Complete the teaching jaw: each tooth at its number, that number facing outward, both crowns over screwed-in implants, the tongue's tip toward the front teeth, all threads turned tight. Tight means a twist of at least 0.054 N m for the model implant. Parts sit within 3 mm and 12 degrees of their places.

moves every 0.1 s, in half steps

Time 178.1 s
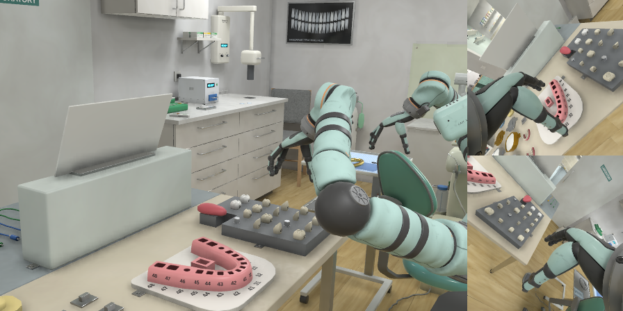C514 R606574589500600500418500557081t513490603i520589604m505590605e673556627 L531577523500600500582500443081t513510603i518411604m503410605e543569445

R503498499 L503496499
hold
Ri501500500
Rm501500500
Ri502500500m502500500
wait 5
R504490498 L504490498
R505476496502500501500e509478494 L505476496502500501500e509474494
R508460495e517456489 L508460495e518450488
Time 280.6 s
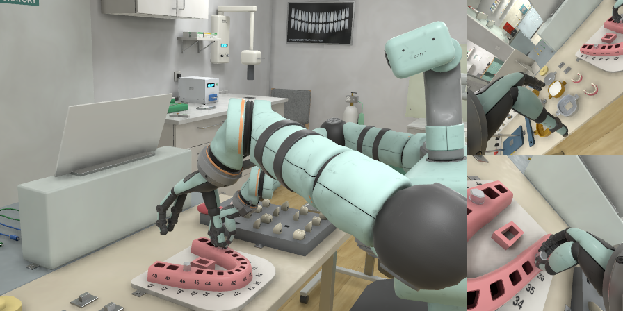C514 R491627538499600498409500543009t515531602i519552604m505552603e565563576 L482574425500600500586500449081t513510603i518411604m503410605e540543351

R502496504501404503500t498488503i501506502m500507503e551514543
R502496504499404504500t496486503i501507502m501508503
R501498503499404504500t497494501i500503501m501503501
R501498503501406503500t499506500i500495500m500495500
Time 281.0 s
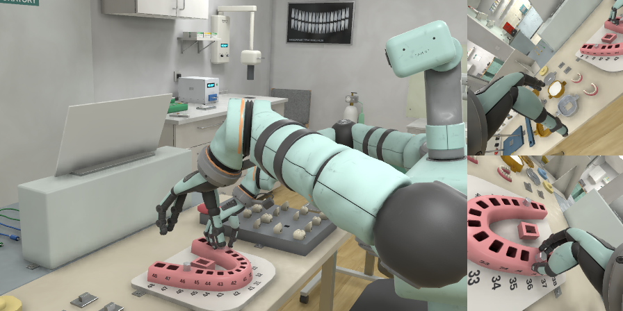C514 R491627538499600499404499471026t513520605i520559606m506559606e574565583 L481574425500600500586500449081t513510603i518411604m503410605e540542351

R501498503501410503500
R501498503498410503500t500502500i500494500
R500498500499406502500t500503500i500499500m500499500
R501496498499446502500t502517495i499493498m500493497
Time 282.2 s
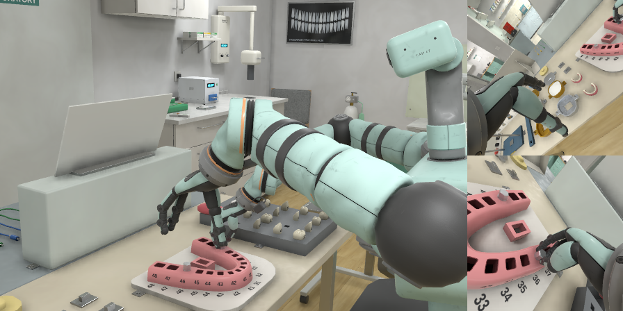C514 R491627539498600497404499529000t506537601i524552606m504545603e570561580 L482574425500600500586500449081t513510603i518411604m503410605e540542351

R497498498499596497500t507502500i495493498m502501500
R498498496499596497500t507502501i496492498m501500501e437478435
R501498496499596497500t506501501i498494499m501501501
R502496494501582498500t507500501i499496499m500501501
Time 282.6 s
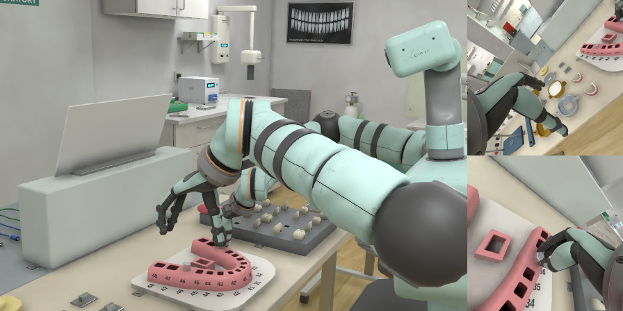C514 R491627539497600497446501584000t505535603i521550606m505546604e559557569 L481574426500600500586500449081t513510603i518411604m503410605e540542351

R502498494501550498500t508499501
Ri499497499m500501500
R499498497501500498500t508496501i499501500m500505501
R499498497501496498500t507490501i500506500m500510501
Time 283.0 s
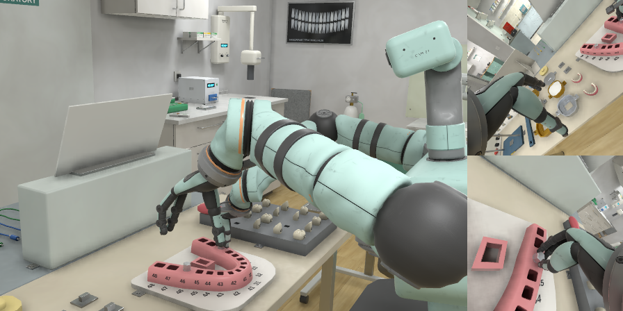C514 R491627539498600498457501590007t506530604i520551606m505549605e555555564 L481574425500600500586500449081t513510603i518411604m503410605e540543351

Rt507489501i500508500m500511501
R501498498500498500500t506490500i500508499
Ri500507499m500505500
Rt501498500
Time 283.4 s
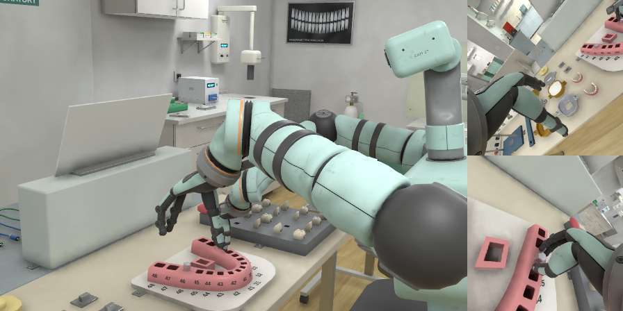C514 R490627538498600498456501590027t513519604i520559605m505558605e555556564 L481575425500600500586500449081t513510603i518411604m503410605e540543351

Ri500501500m500503500
Ri500499501
R501498498i500498501m500502501
hold
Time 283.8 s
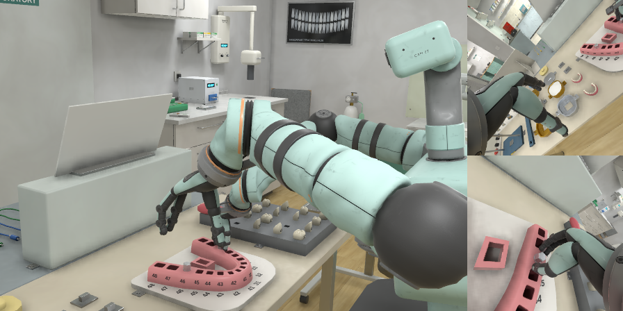C514 R490627538498600498456501590027t513520604i520559606m505560605e555556563 L481574425500600500586500449081t513510603i518411604m503410605e540542351

hold
hold
R502498501500454500500t500501500i500498500m501500500
R503498499502408501500t500507499i499496499m500497499
R504498501501392503500t501514497i499492498m500493498e562528574
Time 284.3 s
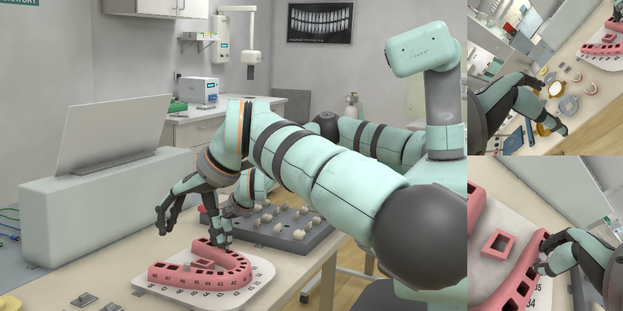C514 R490627538499600498429500571025t513521604i520557605m506559605e560558571 L481575425500600500586500449081t513510603i518411604m503410605e540542351

R503498502499390504500t499500500i500501500m500498500
R503498502499390504500
R503498502501392503500i501503501m500500501
R503498502501398503500m500496501
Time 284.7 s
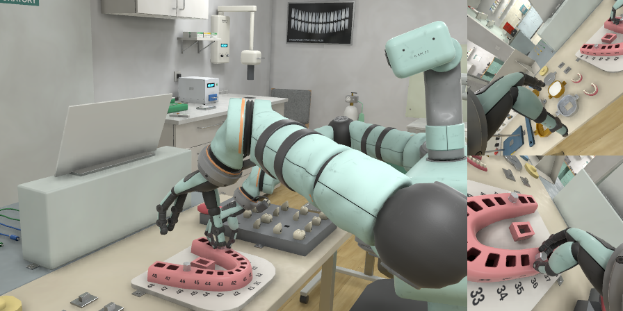C514 R490627538500600498400500495021t513523604i520557605m506556605e572562582 L482574425500600500586500449081t513510603i518411604m503410605e540543351

R501498503499406504500
R498498503501406503500m500495500e503558502
R499498504501398503500t501509498i499495499m500497498
R502498501498446503500t503526491i498487496m499490495
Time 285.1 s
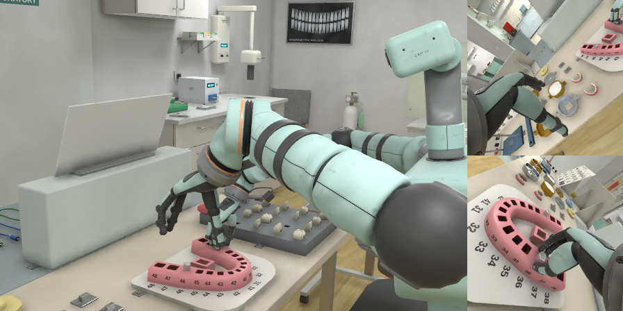C514 R490627539499600499430499429019t513523604i520556605m505551605e573572582 L481574425500600500586500449081t513510603i518411604m503410605e540542351

R504498498497534501500t505537482i497480493m499484491
R506496499498586499500i498484493
R507496497497592501500m499485492
R506498494497592498500t507531482i497485493m497483490
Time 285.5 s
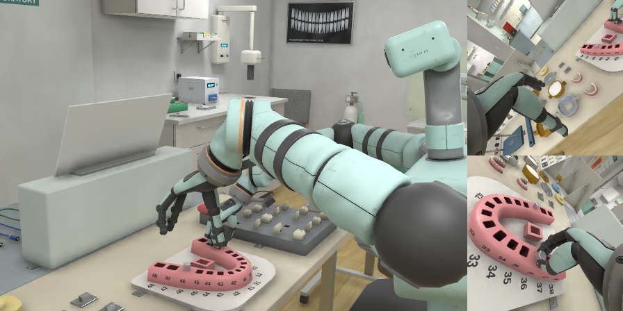C514 R490627539498600499406498466008t509531602i521550604m507551604e574564583 L481574425500600500586500449081t513510603i518411604m503410605e540543351

R505496496497600498500e476494482
R503496499497608498500t512529483i496488494m497481489
R503496499497610498500t515526486i497489496m496483492
R503496502498612499500t513522489i497492497m496486494
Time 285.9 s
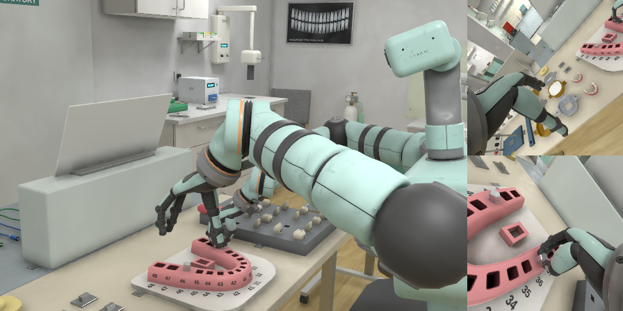C514 R490627538499600497409500542002t500535600i520547603m508552604e566562577 L481575425500600500586500449081t513510603i518411604m503410605e540542351

R505496503499612497500t515522491i498490497m497483494e435474428
R505494496499600497500t512514494m496487495
R504494493501562498500t510505499i498491497m497490496
R504496493503526499500t509502501i498494498m497491497
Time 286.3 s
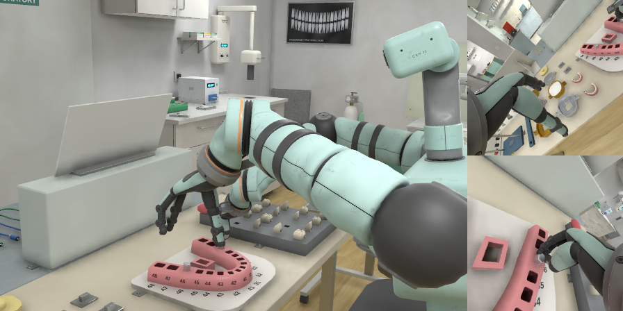C514 R490627539498600497456502590000t505546596i520547604m508548604e555557565 L481575426500600500586500449081t513510603i518411604m503410605e540543351

R506496494500504500500t507495503i499499499m497496498
R506496494500496500500t508483507i500506501m499504500
R504498493500496500500t507476507i501510501m499509500
Rt507474507i500510501m500509500
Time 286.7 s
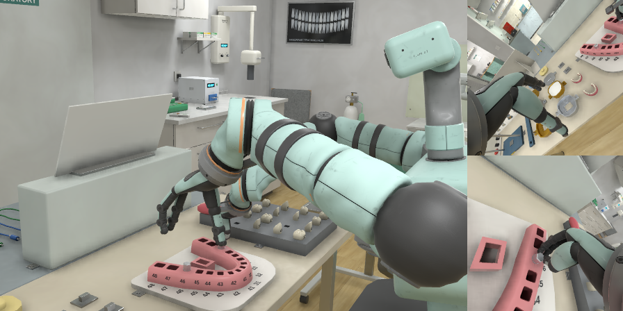C514 R491627539498600498457501590000t506543598i520552605m506552605e555557564 L482574426500600500586500449081t513510603i518411604m503410605e540543351

Rt508470507m499506501
Rt509469506
R498496492t513474503
R501478498t504495501
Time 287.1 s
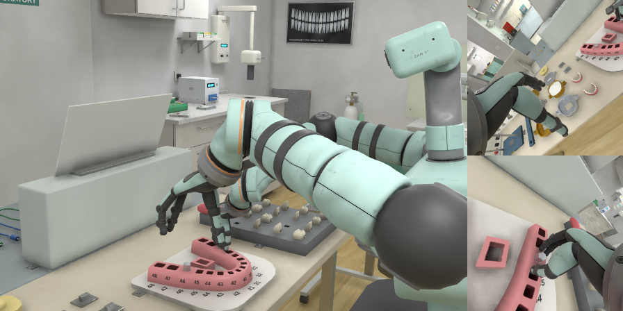C514 R490627538498600498456501590034t514512605i520559605m505558605e555557564 L481575425500600500586500449081t513510603i518411604m503410605e540543351

R503460502t499506500
R505452503t496511500
R503452502
R502470501
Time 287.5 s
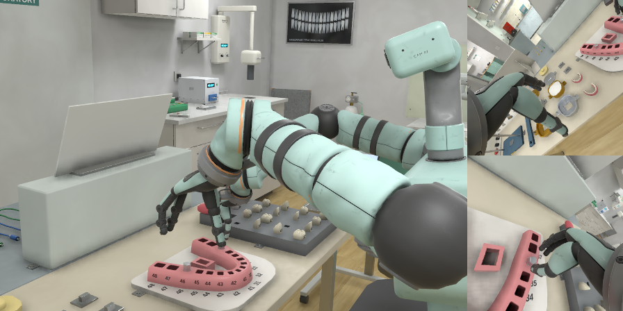C514 R490618538498600498456501590028t513518605i520559605m505558606e556551564 L481574426500600500586500449081t513510603i518411604m503410605e540543351

hold
hold
hold
hold
